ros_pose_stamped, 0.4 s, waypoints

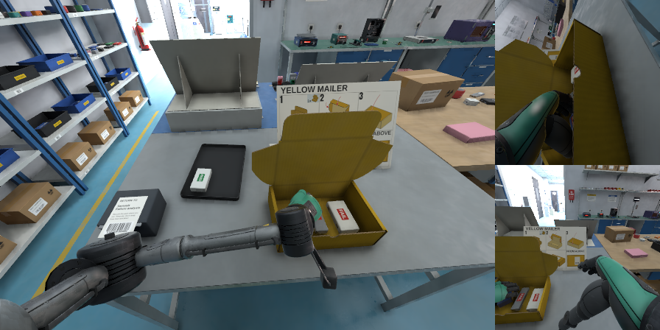R 361 -415 261, 25 56 -79, 97 -20 17, 96, tips 15 -12 123, 21 106 124, 4 106 125, -13 107 122, -28 104 102. L 437 -87 20, 41 26 -87, -63 78 -6, 63, tips 15 -7 124, 21 -85 125, 4 -85 125, -12 -87 122, -28 -88 110. Base. Head 6 35. Camera 145 9 475, 73 8 -67, 10 -99 -1
right_pose: {position: {x: 0.3610, y: -0.4151, z: 0.2611}, orientation: {x: -0.717, y: -0.617, z: -0.293, w: 0.137}}
right_gripper: {position: 0.0960}
right_thumb: {thumb_x: 0.0150, thumb_y: -0.0121, thumb_z: 0.1230}
right_index: {index_x: 0.0211, index_y: 0.1057, index_z: 0.1242}
right_middle: {middle_x: 0.0040, middle_y: 0.1064, middle_z: 0.1253}
right_ring: {ring_x: -0.0125, ring_y: 0.1067, ring_z: 0.1216}
right_little: {little_x: -0.0281, little_y: 0.1044, little_z: 0.1022}
left_pose: {position: {x: 0.4371, y: -0.0868, z: 0.0205}, orientation: {x: -0.330, y: 0.910, z: 0.056, w: 0.246}}
left_gripper: {position: 0.0630}
left_thumb: {thumb_x: 0.0150, thumb_y: -0.0072, thumb_z: 0.1245}
left_index: {index_x: 0.0211, index_y: -0.0850, index_z: 0.1252}
left_middle: {middle_x: 0.0038, middle_y: -0.0855, middle_z: 0.1253}
left_ring: {ring_x: -0.0123, ring_y: -0.0869, ring_z: 0.1218}
left_little: {little_x: -0.0279, little_y: -0.0878, little_z: 0.1096}
base: {forward: 0.0000, left: 0.0000, turn_left: 0.000}
head: {pan: 0.102, tilt: 0.608}

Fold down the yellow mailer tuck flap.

right_pose: {position: {x: 0.3618, y: -0.4145, z: 0.2607}, orientation: {x: -0.717, y: -0.618, z: -0.293, w: 0.137}}
right_thumb: {thumb_x: 0.0149, thumb_y: -0.0120, thumb_z: 0.1231}
right_index: {index_x: 0.0211, index_y: 0.1056, index_z: 0.1243}
right_middle: {middle_x: 0.0039, middle_y: 0.1063, middle_z: 0.1253}
right_ring: {ring_x: -0.0126, ring_y: 0.1067, ring_z: 0.1216}
left_pose: {position: {x: 0.4371, y: -0.0868, z: 0.0405}, orientation: {x: -0.333, y: 0.908, z: 0.058, w: 0.247}}
left_gripper: {position: 0.0631}
left_thumb: {thumb_x: 0.0151, thumb_y: -0.0080, thumb_z: 0.1244}
left_index: {index_x: 0.0211, index_y: -0.0858, index_z: 0.1252}
left_middle: {middle_x: 0.0038, middle_y: -0.0861, middle_z: 0.1253}
left_ring: {ring_x: -0.0125, ring_y: -0.0859, ring_z: 0.1219}
left_little: {little_x: -0.0277, little_y: -0.0878, little_z: 0.1096}
base: {forward: 0.0002, left: 0.0002, turn_left: 0.000}
head: {pan: 0.104, tilt: 0.608}
